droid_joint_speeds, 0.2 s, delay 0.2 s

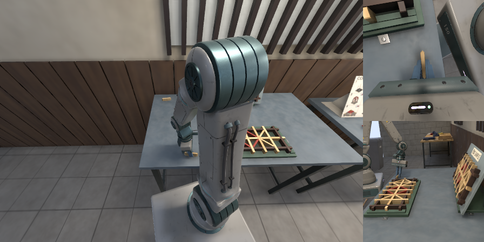R joints -13 9 -8 144 -12 42 127, 301 -14 22, -23 -19 -96, -91 39 14, 9. Torso joints 450. Base. Camera 1 128 622, 66 -19 -73, -28 -96 0

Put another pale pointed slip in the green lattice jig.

[0.06, -0.33, -0.05, -0.08, -0.15, 0.34, -0.22, 1.00, 0.000, 0.000, 0.000, 0.00]
